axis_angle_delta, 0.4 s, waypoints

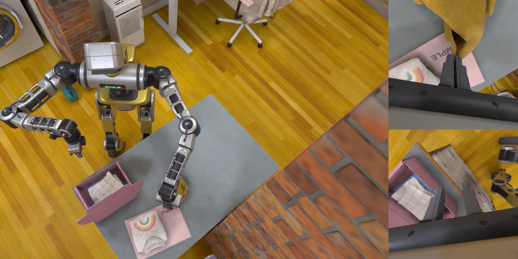R 380 -149 162, 15 1 -99, -97 -20 -15, 30. L 598 291 79, 7 10 -99, 27 95 12, 2. Base. Camera 881 282 1546, -42 7 -90, 0 100 8

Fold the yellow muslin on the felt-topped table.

right position: 0.0 0.0 0.0
left position: -0.5 1.8 0.9; rotation: 0.12 -0.09 -0.99 13.9; gripper: 0.0
base: 0.0 0.0 0.0
